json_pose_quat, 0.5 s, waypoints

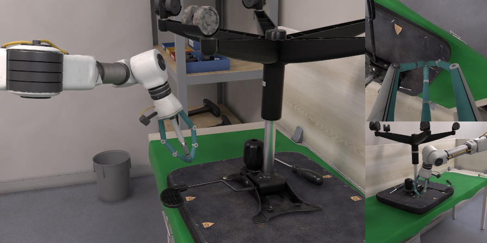R 721 -206 118, 32 -7 -95, 11 99 -4, 3, tips 0 -8 199, 6 4 199, -7 4 199. Base. Camera 411 -1292 626, 25 91 -33, 96 -28 -5
{"arm": {"position": [0.721, -0.206, 0.118], "rotation": [0.163, 0.052, 0.985, -0.029], "gripper": 0.003, "thumb": [0.000, -0.008, 0.199], "index": [0.006, 0.004, 0.199], "middle": [-0.007, 0.004, 0.199]}, "base": [0.000, 0.000, 0.000]}

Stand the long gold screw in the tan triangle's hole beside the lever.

{"arm": {"position": [0.700, -0.219, 0.123], "rotation": [0.258, -0.236, 0.927, -0.135], "gripper": 0.004, "thumb": [0.000, 0.004, 0.195], "index": [-0.008, -0.005, 0.192], "middle": [0.008, -0.005, 0.192]}}
